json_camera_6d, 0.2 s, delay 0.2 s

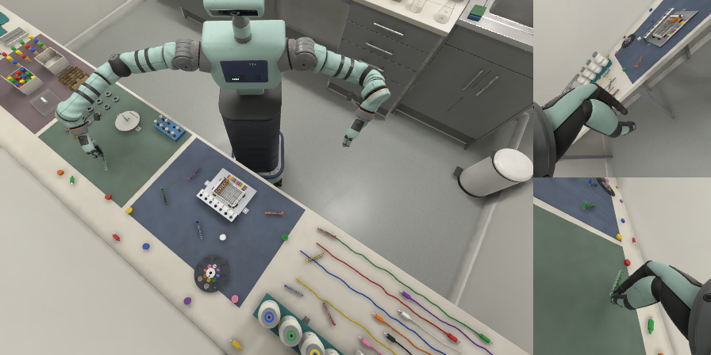R -749 -105 1077, 3 39 92, 25 89 -38, 0, tips 12 32 105, 14 45 106, 5 36 57. L 313 -141 937, 2 38 92, 49 -81 32, 8, tips 13 -24 105, 13 -54 105, 6 -36 62. Base. Camera 1012, -2 -38 -92
{"right": {"position": [-0.749, -0.105, 1.077], "rotation": [0.968, -0.240, 0.075, 0.250, 0.889, -0.384], "gripper": 0.000, "thumb": [0.012, 0.032, 0.105], "index": [0.014, 0.045, 0.106], "middle": [0.005, 0.036, 0.057]}, "left": {"position": [0.313, -0.141, 0.937], "rotation": [-0.872, -0.443, 0.207, 0.488, -0.810, 0.325], "gripper": 0.008, "thumb": [0.013, -0.024, 0.105], "index": [0.013, -0.054, 0.105], "middle": [0.006, -0.036, 0.062]}, "base": [0.000, 0.000, 0.000]}

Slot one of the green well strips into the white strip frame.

{"right": {"position": [-0.734, -0.122, 1.060], "rotation": [0.988, -0.152, 0.036, 0.153, 0.897, -0.415], "gripper": 0.000, "thumb": [0.013, 0.040, 0.102], "index": [0.015, 0.037, 0.103], "middle": [0.005, 0.036, 0.057]}, "left": {"position": [0.313, -0.141, 0.937], "rotation": [-0.872, -0.443, 0.206, 0.488, -0.810, 0.325], "gripper": 0.009, "thumb": [0.013, -0.024, 0.104], "index": [0.013, -0.055, 0.105], "middle": [0.006, -0.036, 0.062]}, "base": [0.000, 0.000, 0.000]}
